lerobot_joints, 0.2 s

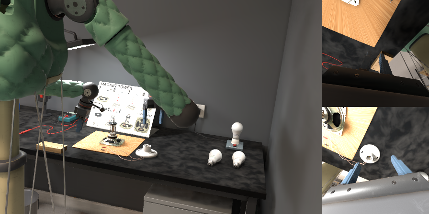R joints 19 42 -30 101 48 -102 -14, 672 -371 159, -10 -2 -99, 69 -72 -6, 88. L joints 41 23 -82 106 43 -103 1, 529 -22 106, -3 23 -97, -98 -19 -1, 24. Torso joints 930. Base. Camera -1023 -777 659, 95 21 -23, 23 -97 8
{"right_j1.pos": 19.5, "right_j2.pos": 42.0, "right_j3.pos": -29.8, "right_j4.pos": 101.3, "right_j5.pos": 47.6, "right_j6.pos": -101.8, "right_j7.pos": -14.0, "right_grip.pos": 80, "left_j1.pos": 41.2, "left_j2.pos": 22.8, "left_j3.pos": -81.8, "left_j4.pos": 105.8, "left_j5.pos": 43.0, "left_j6.pos": -103.2, "left_j7.pos": 0.7, "left_grip.pos": 21, "t1.pos": 930.5, "forward.pos": 0.0, "left.pos": 0.0, "turn_left.pos": 0.0}

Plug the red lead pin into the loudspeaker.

{"right_j1.pos": 17.8, "right_j2.pos": 44.1, "right_j3.pos": -26.5, "right_j4.pos": 99.2, "right_j5.pos": 48.5, "right_j6.pos": -101.9, "right_j7.pos": -10.2, "right_grip.pos": 80, "left_j1.pos": 46.7, "left_j2.pos": 15.2, "left_j3.pos": -89.5, "left_j4.pos": 97.4, "left_j5.pos": 46.2, "left_j6.pos": -106.9, "left_j7.pos": 1.2, "left_grip.pos": 21, "t1.pos": 930.8, "forward.pos": 0.0, "left.pos": 0.1, "turn_left.pos": 0.0}
